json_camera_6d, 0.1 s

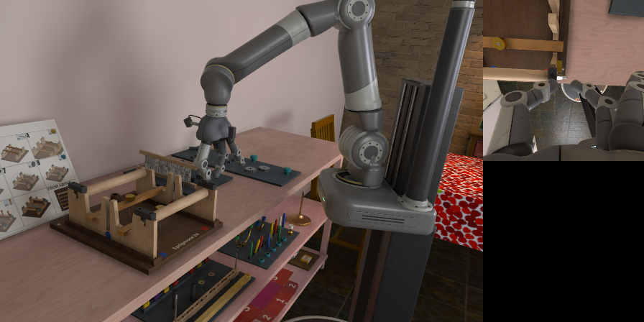R -87 37 1122, -9 94 32, 50 -23 83, 24, tips 0 -23 173, 30 121 160, 0 24 178, -30 122 159. Base. Camera 543, 9 -95 -30
{"arm": {"position": [-0.087, 0.037, 1.122], "rotation": [-0.859, -0.237, 0.453, 0.503, -0.232, 0.833], "gripper": 0.024, "thumb": [0.000, -0.023, 0.173], "index": [0.030, 0.121, 0.160], "middle": [0.000, 0.024, 0.178], "ring": [-0.030, 0.122, 0.159]}, "base": [0.000, 0.000, 0.000]}

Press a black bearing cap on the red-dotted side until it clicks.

{"arm": {"position": [-0.086, 0.039, 1.126], "rotation": [-0.861, -0.230, 0.453, 0.504, -0.273, 0.819], "gripper": 0.043, "thumb": [0.000, -0.038, 0.179], "index": [0.030, 0.125, 0.156], "middle": [0.000, 0.029, 0.178], "ring": [-0.030, 0.125, 0.156]}, "base": [0.000, 0.000, 0.000]}
